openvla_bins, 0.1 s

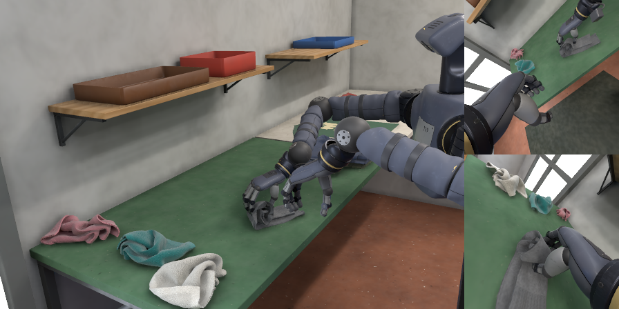R 87 177 1375, -19 96 23, -92 -9 -39, 37, tips 15 21 125, 21 73 125, 4 73 125, -12 73 122, -28 75 110. L 182 122 1025, 5 95 32, 77 17 -62, 52, tips 15 -13 124, 21 -80 125, 4 -80 125, -13 -81 122, -27 -83 109. Base. Camera 647, -5 -95 -32

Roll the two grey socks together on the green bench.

130 127 128 130 129 123 122 128 123 128 128 132 128 128 132 128 128 132 128 128 133 128 128 128 128 128 128 128 138 128 128 128 128 128 128 128 128 128 128 128 128 128 128 128 128 128 128
